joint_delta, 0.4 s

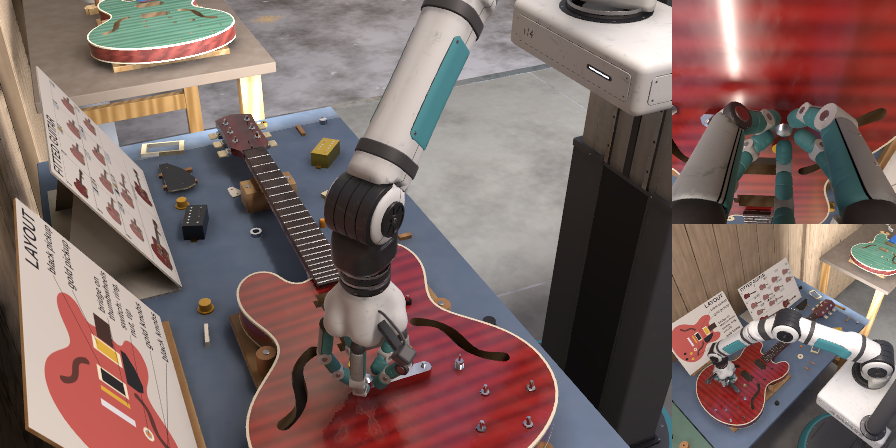R joints -30 65 69 0 46 82, 627 330 98, 0 -1 -100, 62 -78 1, 23, tips 0 -19 146, 19 -6 146, 11 15 146, -12 16 147, -19 -6 147. Torso joints 884. Base. Camera 898 970 802, -29 -77 -56, -93 37 -3

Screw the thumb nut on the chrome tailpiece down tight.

R500500499503501014501t500500500i500500500m500501500r500500500l500501500 B500500500
